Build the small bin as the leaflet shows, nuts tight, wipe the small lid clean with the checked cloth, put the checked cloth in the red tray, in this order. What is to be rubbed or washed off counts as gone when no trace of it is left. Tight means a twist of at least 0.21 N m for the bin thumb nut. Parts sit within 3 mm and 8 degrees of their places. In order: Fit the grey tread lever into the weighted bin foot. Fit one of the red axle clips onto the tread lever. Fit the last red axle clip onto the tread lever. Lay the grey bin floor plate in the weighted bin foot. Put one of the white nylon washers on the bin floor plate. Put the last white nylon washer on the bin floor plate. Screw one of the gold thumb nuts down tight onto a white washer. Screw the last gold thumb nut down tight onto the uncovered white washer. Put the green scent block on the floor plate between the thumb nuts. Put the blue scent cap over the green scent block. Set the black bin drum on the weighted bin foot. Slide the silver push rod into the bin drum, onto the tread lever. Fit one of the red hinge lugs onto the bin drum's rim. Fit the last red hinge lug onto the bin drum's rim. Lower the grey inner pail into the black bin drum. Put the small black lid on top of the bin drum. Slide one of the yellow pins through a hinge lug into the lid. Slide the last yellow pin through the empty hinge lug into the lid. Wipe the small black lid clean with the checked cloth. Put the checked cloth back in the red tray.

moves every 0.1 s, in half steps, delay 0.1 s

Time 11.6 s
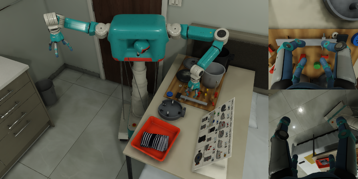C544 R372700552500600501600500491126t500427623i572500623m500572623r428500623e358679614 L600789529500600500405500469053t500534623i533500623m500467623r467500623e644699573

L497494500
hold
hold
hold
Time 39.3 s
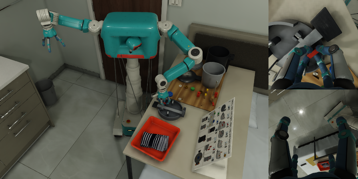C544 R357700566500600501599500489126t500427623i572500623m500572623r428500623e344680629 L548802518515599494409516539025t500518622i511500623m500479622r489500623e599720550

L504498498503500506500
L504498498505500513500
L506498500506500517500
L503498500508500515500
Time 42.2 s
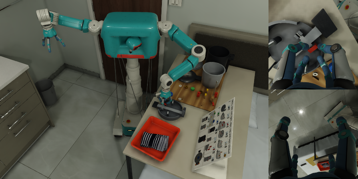C544 R357700566500600501599500489126t500427623i572500623m500572623r428500623e344680629 L548799518501600501408500540033t500523623i523500623m500477623r477500623e604718554

Lt500494500i494500500r508500500
Lt500494500i494500500m500505500
Lt500495500i494500500m500504500r504500500
Lt500497498i495500498m500504498r506500498
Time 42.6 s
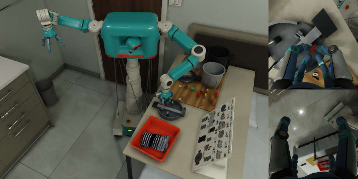C544 R357700566500600501599500489126t500427623i572500623m500572623r428500623e344680629 L548799518501600501408500540018t500517623i517500624m500485623r485500623e604718554

Lt500494497i490500495m500510496r511500495
Lt500499500i499500500m500501500r501500500
hold
L499504501m500496502
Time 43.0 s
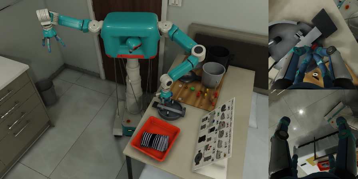C544 R357700566500600501599500489126t500427623i572500623m500572623r428500623e344680629 L548799518501600501408500540006t500511621i509500621m500491621r492500621e604718554

L499510501
L501514501
L501514501r499500500
hold
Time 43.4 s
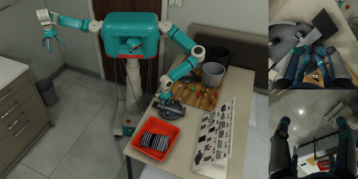C544 R357700566500600501599500489126t500427623i572500623m500572623r428500623e344680629 L548801518501600500408500540012t500513623i512500623m500488623r488500623e604719554

hold
hold
L499488501t500505500i506500500m500493501r494500500
L499472501t500509500i509500500m500487501r491500500
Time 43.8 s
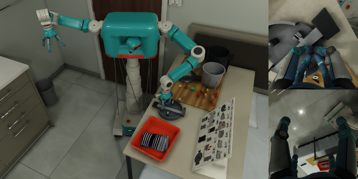C544 R357700566500600501599500489126t500427623i572500623m500572623r428500623e344680629 L548802518501600500408501540011t500513623i513500623m500488622r487500623e603720554

L500462500m500490501
L501466501m500495500
L501478501
hold
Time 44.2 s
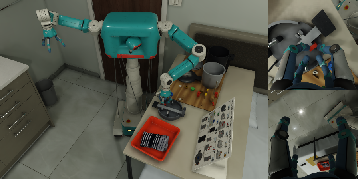C544 R357700566500600501599500489126t500427623i572500623m500572623r428500623e344680629 L548796518501600500408500540030t500521623i520500623m500478623r479500623e605716554

hold
hold
L514472499
L530444497
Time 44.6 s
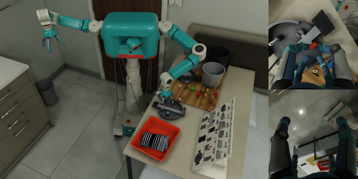C544 R357700566500600501599500489126t500427623i572500623m500572623r428500623e344680629 L549794518501600501408500540030t500522623i521500623m500478623r479500623e605716554

L548428495
L561424493
L569424490
L572430493
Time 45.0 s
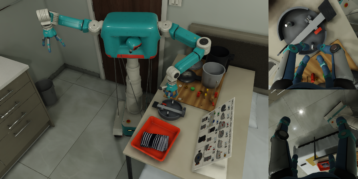C544 R357700566500600501599500489126t500427623i572500623m500572623r428500623e344680629 L560779517500600500408500540030t500522623i521500623m500478623r478500623e612707559

L566448493
L555470493
L531486496
L510494501
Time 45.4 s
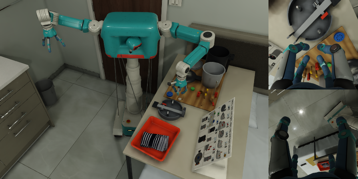C544 R357700566500600501599500489126t500427623i572500623m500572623r428500623e344680629 L573770515500600500408500540030t500522623i521500623m500478623r478500623e619700566

hold
hold
B501500499
L500498500 B508500495
B520500487
